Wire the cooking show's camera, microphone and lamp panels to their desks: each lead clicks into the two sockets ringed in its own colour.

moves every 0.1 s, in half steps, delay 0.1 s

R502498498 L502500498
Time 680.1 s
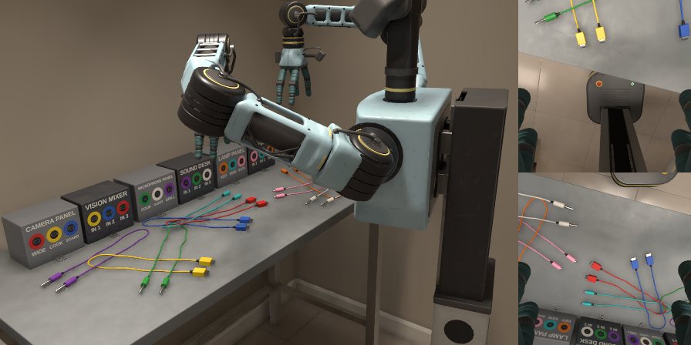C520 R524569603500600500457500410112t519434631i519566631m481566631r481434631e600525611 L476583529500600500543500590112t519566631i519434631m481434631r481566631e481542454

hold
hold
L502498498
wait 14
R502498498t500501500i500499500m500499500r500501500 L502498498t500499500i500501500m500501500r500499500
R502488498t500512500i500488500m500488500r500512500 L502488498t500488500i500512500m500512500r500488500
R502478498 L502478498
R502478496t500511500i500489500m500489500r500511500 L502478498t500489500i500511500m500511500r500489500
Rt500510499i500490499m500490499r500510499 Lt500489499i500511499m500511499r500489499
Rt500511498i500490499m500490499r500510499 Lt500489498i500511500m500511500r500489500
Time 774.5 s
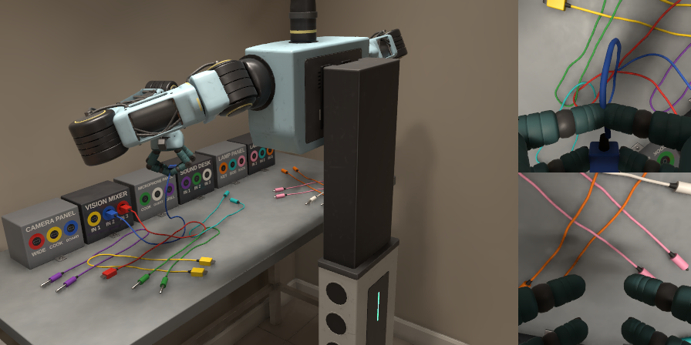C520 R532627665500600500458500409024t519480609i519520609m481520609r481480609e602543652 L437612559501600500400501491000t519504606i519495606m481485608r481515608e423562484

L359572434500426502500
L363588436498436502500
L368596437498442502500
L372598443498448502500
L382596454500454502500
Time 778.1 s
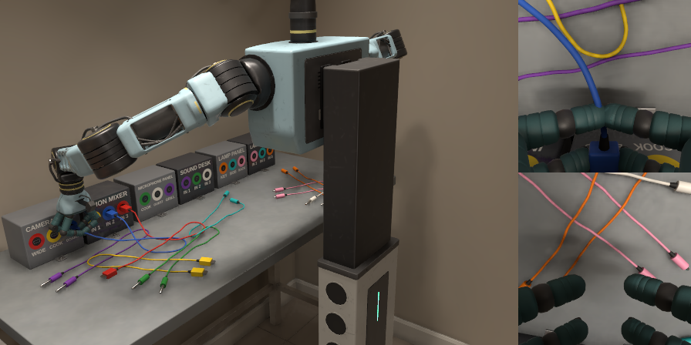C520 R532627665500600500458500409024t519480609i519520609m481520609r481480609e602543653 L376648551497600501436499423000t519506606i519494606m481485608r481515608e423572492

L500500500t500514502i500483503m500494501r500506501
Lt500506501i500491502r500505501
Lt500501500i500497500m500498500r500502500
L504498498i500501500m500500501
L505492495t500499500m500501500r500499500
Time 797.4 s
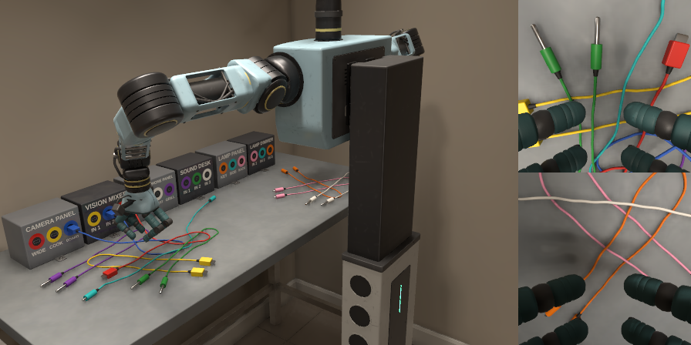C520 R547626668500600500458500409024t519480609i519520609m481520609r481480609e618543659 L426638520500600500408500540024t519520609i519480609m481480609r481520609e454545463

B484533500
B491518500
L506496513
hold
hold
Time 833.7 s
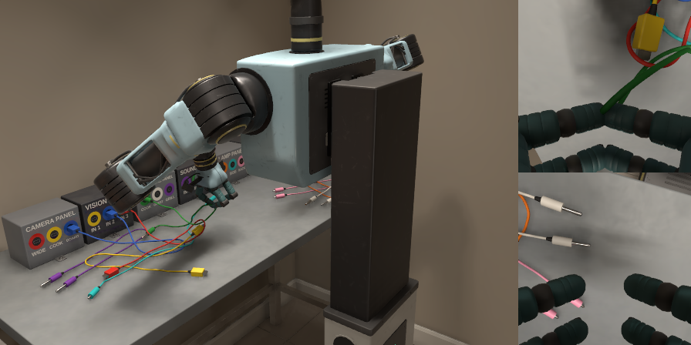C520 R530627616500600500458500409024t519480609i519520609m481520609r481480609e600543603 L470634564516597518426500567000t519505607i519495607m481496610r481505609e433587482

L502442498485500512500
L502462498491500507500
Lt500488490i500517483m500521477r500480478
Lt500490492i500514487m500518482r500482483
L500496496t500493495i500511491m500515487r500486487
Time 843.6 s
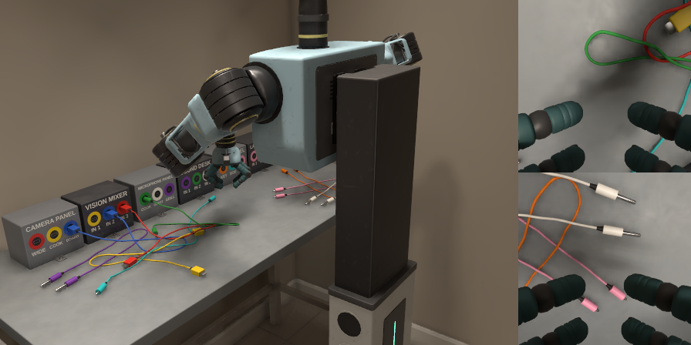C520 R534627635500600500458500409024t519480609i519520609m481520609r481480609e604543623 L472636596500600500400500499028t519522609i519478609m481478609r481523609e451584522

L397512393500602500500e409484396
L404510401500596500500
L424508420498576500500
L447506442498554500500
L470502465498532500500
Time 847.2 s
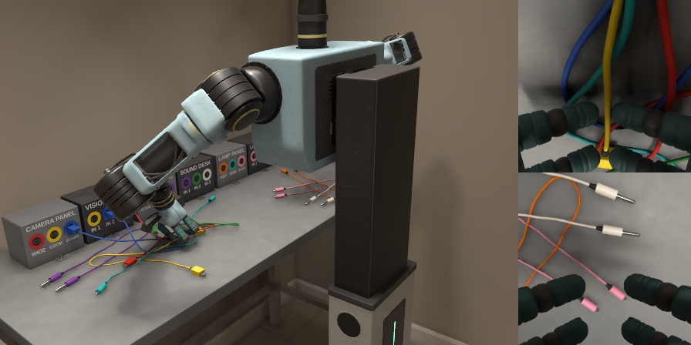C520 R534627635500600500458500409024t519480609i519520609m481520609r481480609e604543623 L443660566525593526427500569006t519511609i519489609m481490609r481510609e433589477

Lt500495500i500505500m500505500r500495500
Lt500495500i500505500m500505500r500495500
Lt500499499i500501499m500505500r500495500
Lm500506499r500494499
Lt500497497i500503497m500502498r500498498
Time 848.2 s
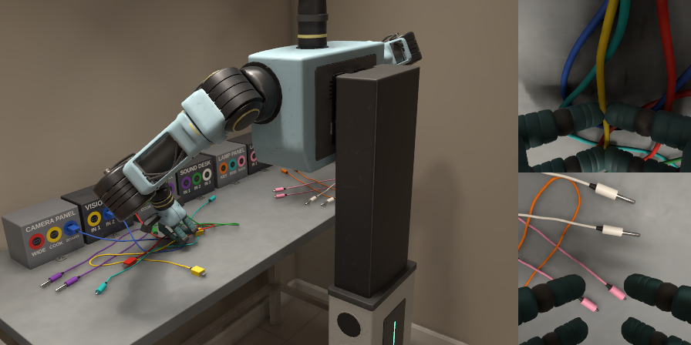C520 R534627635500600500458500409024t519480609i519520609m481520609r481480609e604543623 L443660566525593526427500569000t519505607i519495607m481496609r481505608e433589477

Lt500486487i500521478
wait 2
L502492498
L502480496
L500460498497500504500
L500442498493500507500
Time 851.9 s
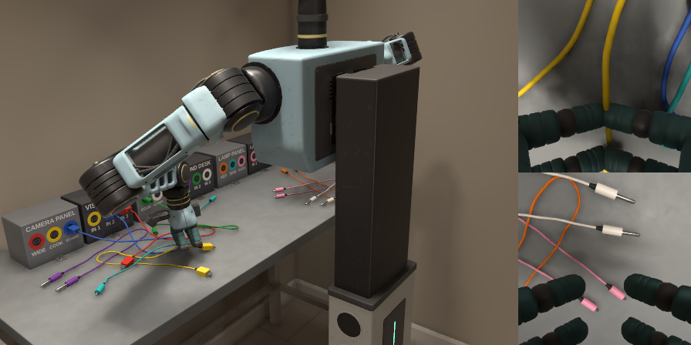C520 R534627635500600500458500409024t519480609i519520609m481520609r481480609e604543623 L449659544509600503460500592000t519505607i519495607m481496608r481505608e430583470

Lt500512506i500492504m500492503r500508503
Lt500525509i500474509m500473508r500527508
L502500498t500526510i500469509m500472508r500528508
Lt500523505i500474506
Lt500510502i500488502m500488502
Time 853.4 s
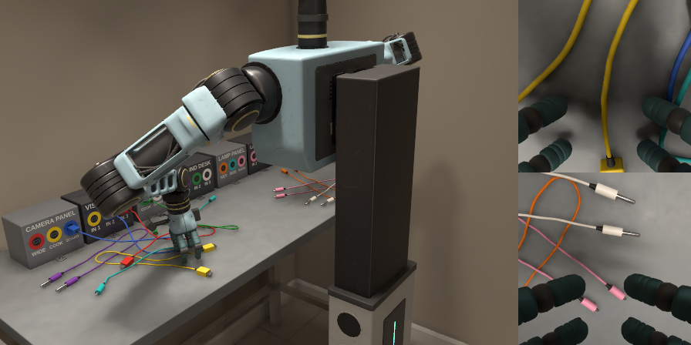C520 R534627635500600500458500409024t519480609i519520609m481520609r481480609e604543623 L449660544508600503461500592051t519534617i519466617m481467617r481533617e430584470

L500488498
L500486498
L500484498
L502484498
L502482498
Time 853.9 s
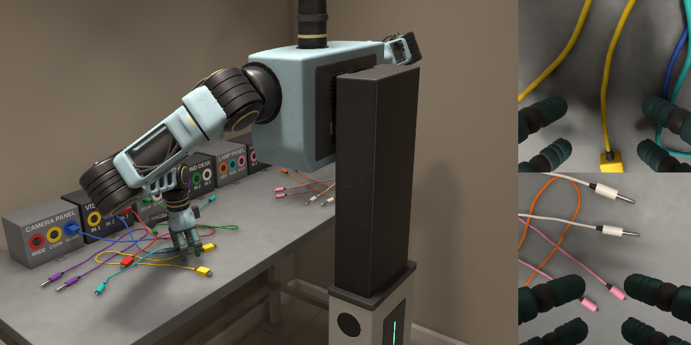C520 R534627635500600500458500409024t519480609i519520609m481520609r481480609e604543623 L449658544508600504461500592051t519534617i519466617m481467617r481533617e430583469

L502480498
L500476498
L500472498
L500466498
L500458498
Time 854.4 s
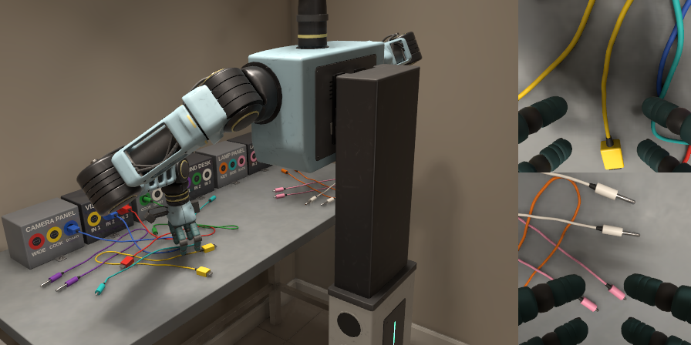C520 R534627635500600500458500409024t519480609i519520609m481520609r481480609e604543623 L449654544508600504461500592051t519534617i519466617m481467617r481533617e429582469

L502450498
L500446498t500494495i500507495m500506495r500494495
L500450498t500490492i500511492m500510492r500490492
L502458498498502504500t500490493i500510493r500490493
L502456498497500508500t500495497i500504498m500504498r500496498
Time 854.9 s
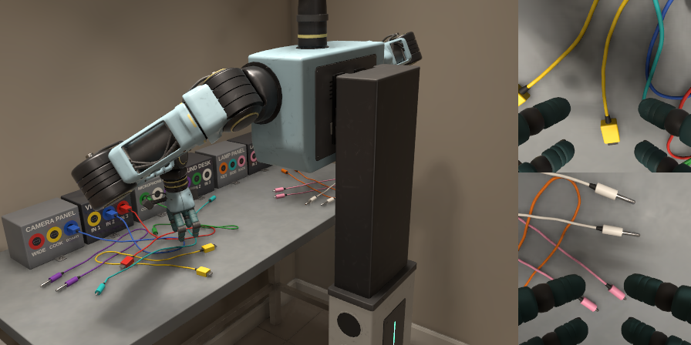C520 R534627635500600500458500409024t519480609i519520609m481520609r481480609e604543623 L449645544508600504461500592041t519528613i519471613m481471614r481529613e427579468

L502450498495500511500t500496497i500507496m500507496r500493496
L502452498495500511500t500498499i500502499m500502499r500497499
L502462498495500509500i500503499m500503499
L502478498t500494497i500508495m500508495r500492495
Lt500499500i500500501m500501500r500500501
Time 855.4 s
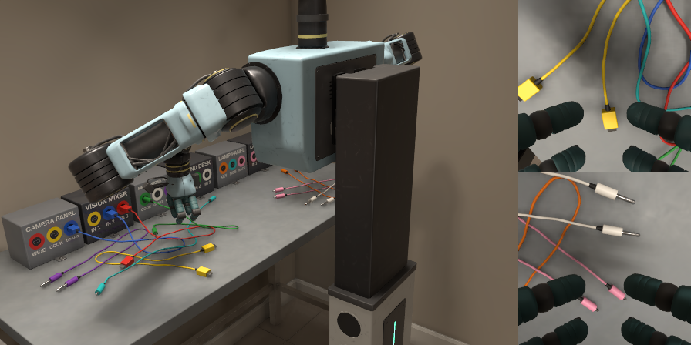C520 R534627635500600500458500409024t519480609i519520609m481520609r481480609e604543623 L449636544501600501461499592027t519522609i519479609m481479609r481521609e426576470

L500496498i500499501m500499501r500501501
L500498498
Li500498501
hold
R497498492 L497500490500494500500i500501500m500501500r500499500
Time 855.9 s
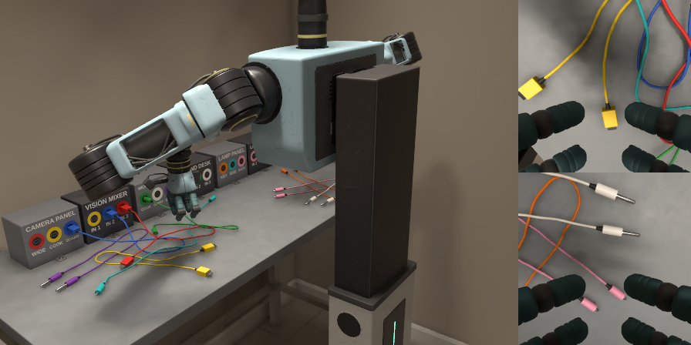C520 R534627635500600500458500409024t519480609i519520609m481520609r481480609e604543623 L449634544500600500461500592025t519520609i519479609m481479609r481521609e426576471

R488498483 L491500477500480500500m500501500r500499500
R474498467 L480500450500456500500
R458498449 L468502417500428500500
R453496441 L455502389500402500500
R457496447 L446504369500384500500
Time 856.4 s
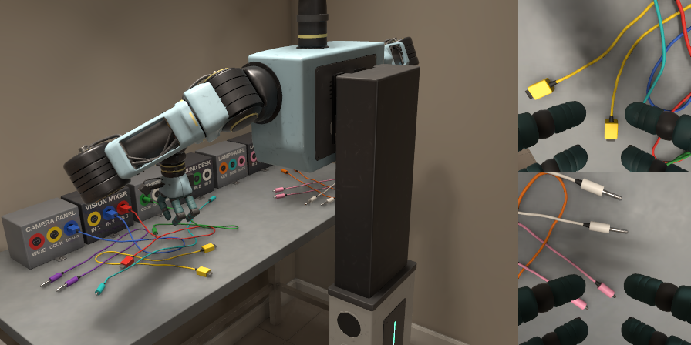C520 R530627630500600500458500409024t519480609i519520609m481520609r481480609e603547624 L445635536500600500438500579024t519520609i519480609m481480609r481520609e426574464

R469496461 L441504360500376500500
R483498478 L443504356498372500500
L443502356498370500500
L443502358498370500500
L441502358498370500500
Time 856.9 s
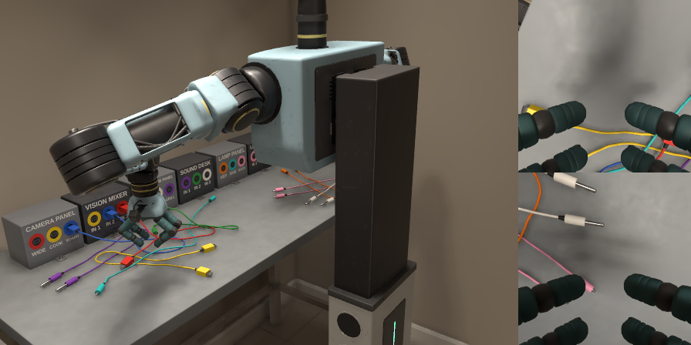C520 R525626624500600500458500409024t519480609i519520609m481520609r481480609e599554626 L434636508500600501400500503024t519520609i519480609m481480609r481520609e434560436

L441502356498370500500
L441502356498370500500e564406446
L441502356500370500500e565420456
L441502356500370500500
L441502356500370500500
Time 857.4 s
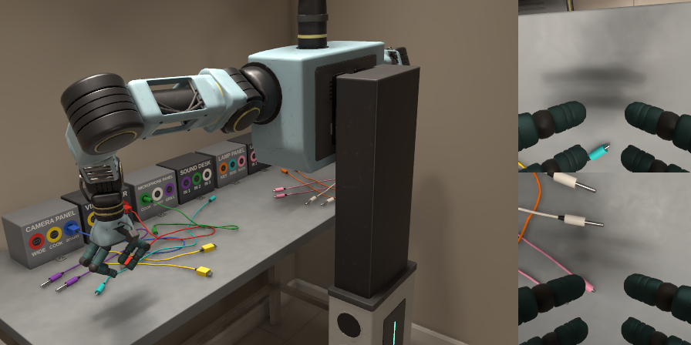C520 R525626624500600500458500409024t519480609i519520609m481520609r481480609e599554626 L421636479500600500437500422024t519520609i519480609m481480609r481520609e446539423

L441502356498370500500
L441502358498370500500
L441502356498370500500
L441502356498370500500
L441502356498372502500e513502492
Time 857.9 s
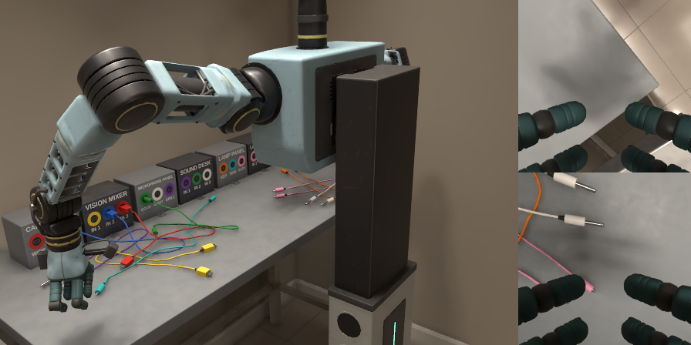C520 R525626624500600500458500409024t519480609i519520609m481520609r481480609e599554626 L409637450500600500524500403024t519520609i519480609m481480609r481520609e455530419

L443502358498372502500
L443502358498372502500
L443502358500370500500
R502500500 L443502360500374500500
L444502366498378500500
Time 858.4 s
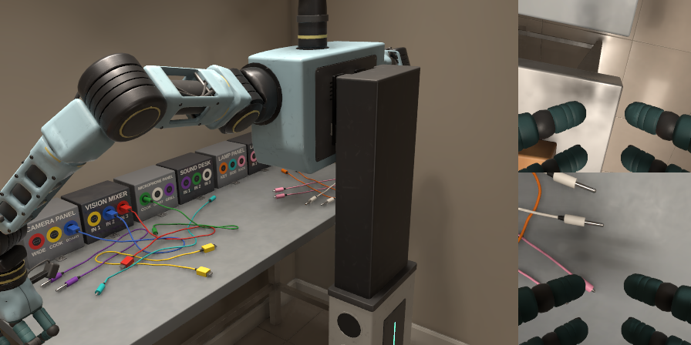C520 R525626624500600500458500409024t519480609i519520609m481520609r481480609e599554626 L397638421501600501591500459024t519521609i519480609m481480609r481520609e455532418

L452502385498396502500
L466500413498420502500
L479500444498448502500
L491498473
hold
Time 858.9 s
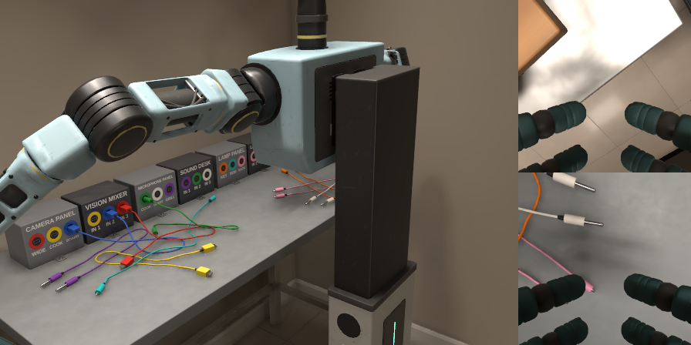C520 R525626624500600500458500409024t519480609i519520609m481520609r481480609e599554626 L389638401500600501598500521024t519521609i519480609m481480609r481520609e449540420

hold
hold
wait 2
R504500502
R504502503 L504500502
hold
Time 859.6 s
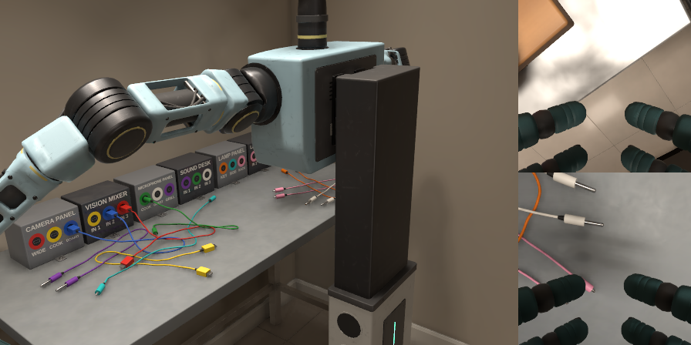C520 R525626624500600500458500409024t519480609i519520609m481520609r481480609e599554626 L388638401500600500597500523024t519521609i519480609m481480609r481520609e449540421

hold
hold
hold
B501498499
B502490494
B505479486
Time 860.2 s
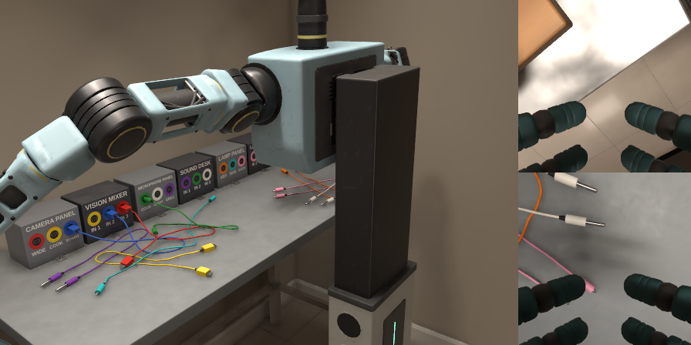C520 R525626624500600500458500409024t519480609i519520609m481520609r481480609e600554626 L389639401500600500597500522024t519521609i519480609m481480609r481520609e449540421

B508466478
B510455472
R507504509 B512446466
B513439462
B514435459
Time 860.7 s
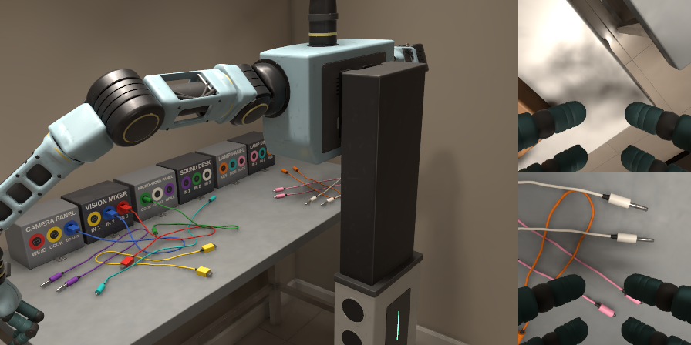C520 R543627642500600500450500413024t519480609i519520609m481520609r481480609e618553637 L389638430500600500599500514024t519521609i519480609m481480609r481520609e451539445

B514433458
L504498498 B513434458
B513437460
B512443464
B511451469
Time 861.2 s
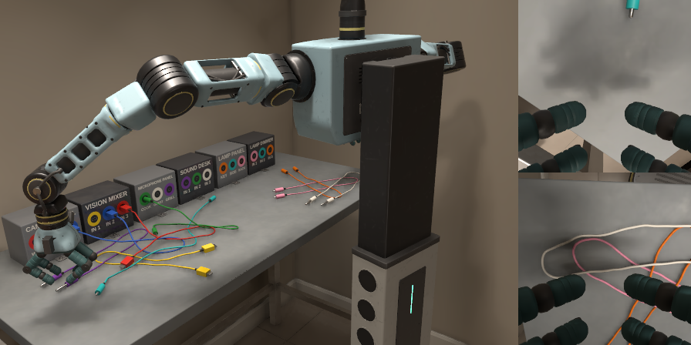C520 R580627670500600500438500421024t519480609i519520609m481520609r481480609e653553654 L396638483500600500600500499024t519521609i519480609m481480609r481520609e459540488

B508461475
B506472482
B504484490
hold
hold
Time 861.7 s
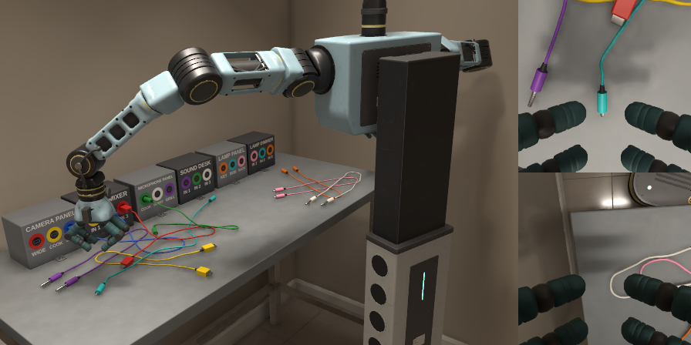C520 R603627683500600500432499427024t519480609i519520609m481520609r481480609e673554661 L404638512499600500600501491024t519521609i519480609m481480609r481520609e467540512

hold
hold
hold
hold
L504512502
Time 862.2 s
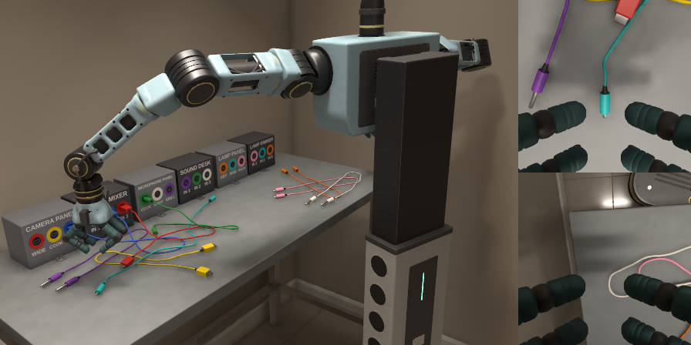C520 R601626682500600500432500427024t519480609i519520609m481520609r481480609e673554661 L403639511500600500600500491024t519521609i519480609m481480609r481520609e467540512

L502532498
L502560498500502500500
L504582498
L504592500
L504592500
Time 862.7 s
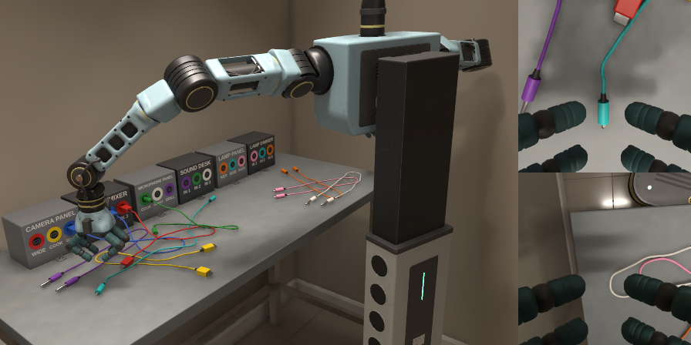C520 R602626682500600500432500427024t519480609i519520609m481520609r481480609e673554661 L404646511500600500600500491024t519520609i519480609m481480609r481520609e464545514

L502580500
L502564500t500495500i500505500m500505500r500495500
L502542498
L502526498i500505500m500505500r500495500
Lt500495500i500505500m500505500r500495500
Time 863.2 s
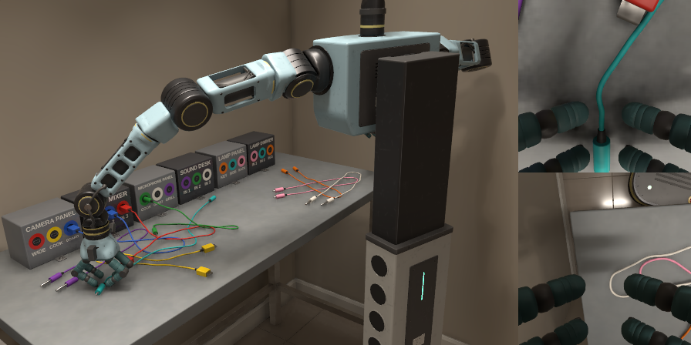C520 R602626682500600500432500427024t519480609i519520609m481520609r481480609e673554661 L404662511500600500600500491018t519517609i519483609m481483609r481517609e460556522

Lt500495500i500505500m500505500r500495500
Li500505500m500505500r500495500
Lt500495500i500505500m500499500r500501500
Lt500495500i500505500m500499499r500501499
Li500505500m500499499r500501499
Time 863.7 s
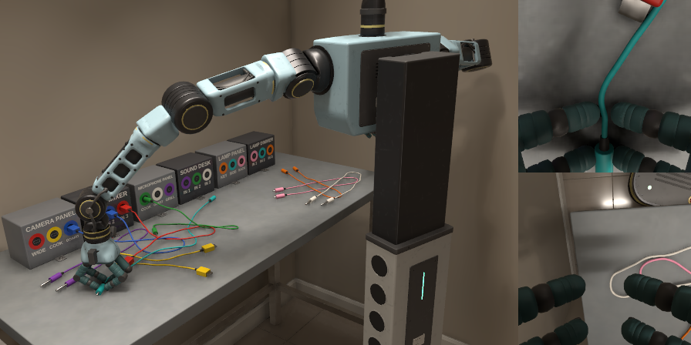C520 R602627682500600500432500427024t519480609i519520609m481520609r481480609e673554661 L404663511500600500600500491005t519511609i519490609m481487610r481513610e460558523

Lt500495501i500505500
L504500500t500495500i500505500
Lt500497497i500505496m500505497r500495497
Lt500491491i500516487m500516489r500484489
L502502500t500485484i500523475m500523479r500477479
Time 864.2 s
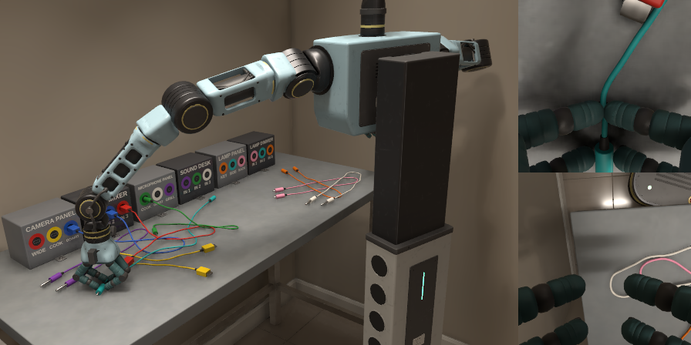C520 R602627682500600500432500427024t519480609i519520609m481520609r481480609e673554661 L404663511500600500600500491000t519507610i519492611m481486609r481514609e460558523

Lt500484484i500523474m500523477r500477478
Li500521476
hold
Lt500486487r500479479
hold
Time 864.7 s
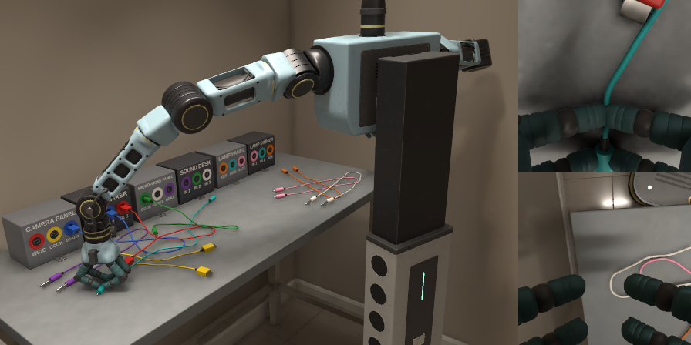C520 R602627682500600500432500427024t519480609i519520609m481520609r481480609e673554661 L404663511500600500600500491000t519505607i519495608m481489608r481510607e460558523

L502496500
L502488500
L502470500
L502446498m500521478
L502422498t500487488i500519480m500520481r500481482
L504400500t500489490i500517483m500518484r500483485
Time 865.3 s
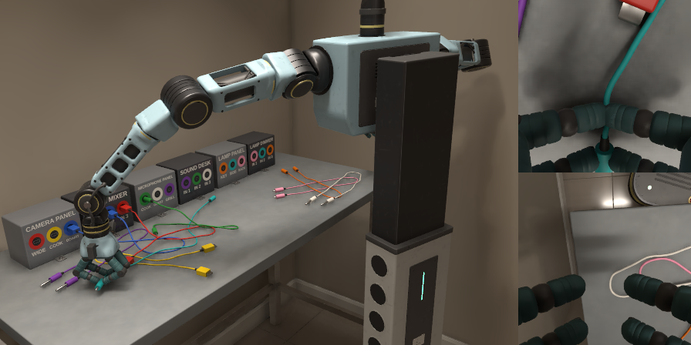C520 R602626682500600500432500427024t519480609i519520609m481520609r481480609e673554661 L404658512500600500600500491000t519505607i519495608m481489608r481510607e461554521

L509390509500504500500t500490492i500515486m500516487r500485488
L517392522500510500500t500492494i500513489m500513490r500487491
L532410549500520500500m500514489r500486490
L552436578500534498500t500491493i500514488m500515488r500486489
L569464607500546498500i500515487m500515487r500485488
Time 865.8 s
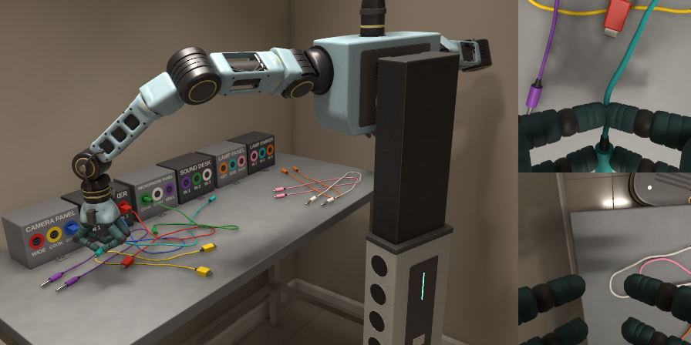C520 R602626682500600500432500427024t519480609i519520609m481520609r481480609e673554661 L407639516499600500599501484000t519506608i519495608m481489608r481511608e467539511

L584484627500554498500t500490492m500516486r500485487
L593496638502558498500i500515486r500484487
L598500643502560498500i500516485m500517485r500484486e504488500
L600502643502562498500t500489491r500483486e495504505
L600502643502562498500i500517484m500518484r500483485
